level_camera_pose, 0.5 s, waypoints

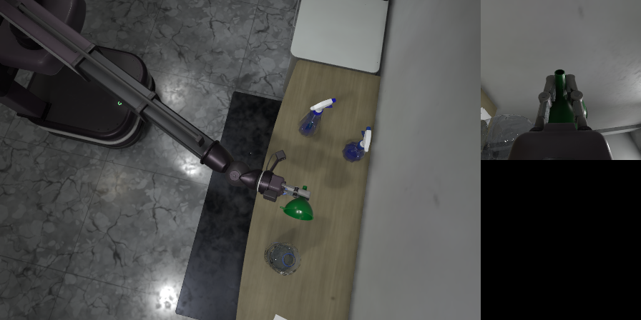R 176 830 118, 93 -16 -34, -9 -97 21, 12. Camera 1177, 0 97 25, 100 0 0
R544708279593484466491403521012

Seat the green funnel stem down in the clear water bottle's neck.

R536706255589481458528449582000
